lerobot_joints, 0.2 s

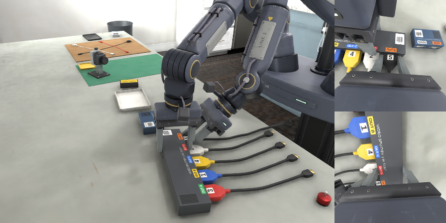R joints -24 79 -16 41 -5 66 135, 641 6 39, 3 -1 -100, 92 -39 4, 70. L joints -53 77 -46 102 -28 -29 53, 573 -19 23, 66 -27 -70, -37 -93 1, 39. Torso joints 525. Camera 1000 504 488, -48 -72 -49, -84 55 1
{"right_j1.pos": -24.2, "right_j2.pos": 78.8, "right_j3.pos": -16.2, "right_j4.pos": 41.4, "right_j5.pos": -4.7, "right_j6.pos": 65.7, "right_j7.pos": 134.9, "right_grip.pos": 64, "left_j1.pos": -53.3, "left_j2.pos": 77.2, "left_j3.pos": -46.4, "left_j4.pos": 102.3, "left_j5.pos": -28.4, "left_j6.pos": -29.0, "left_j7.pos": 53.1, "left_grip.pos": 35, "t1.pos": 524.8}

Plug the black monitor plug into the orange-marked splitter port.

{"right_j1.pos": -24.1, "right_j2.pos": 79.0, "right_j3.pos": -15.9, "right_j4.pos": 41.3, "right_j5.pos": -3.6, "right_j6.pos": 67.3, "right_j7.pos": 136.3, "right_grip.pos": 46, "left_j1.pos": -54.0, "left_j2.pos": 78.4, "left_j3.pos": -47.1, "left_j4.pos": 101.6, "left_j5.pos": -25.7, "left_j6.pos": -29.7, "left_j7.pos": 53.1, "left_grip.pos": 23, "t1.pos": 524.9}
